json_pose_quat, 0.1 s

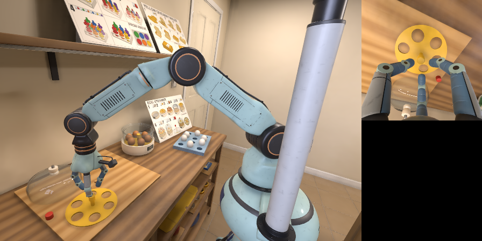R 498 350 97, 1 1 -100, 14 99 1, 36, tips 0 -26 147, 23 13 146, -22 13 146. Base. Camera 21 619 540, 43 -83 -34, -87 -49 8
{"arm": {"position": [0.498, 0.350, 0.097], "rotation": [0.005, 0.071, 0.997, 0.004], "gripper": 0.036, "thumb": [0.000, -0.026, 0.147], "index": [0.023, 0.013, 0.146], "middle": [-0.022, 0.013, 0.146]}, "base": [0.000, 0.000, 0.000]}

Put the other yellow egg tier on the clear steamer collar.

{"arm": {"position": [0.498, 0.350, 0.091], "gripper": 0.035, "thumb": [0.000, -0.024, 0.147], "index": [0.021, 0.012, 0.146], "middle": [-0.021, 0.012, 0.146]}}
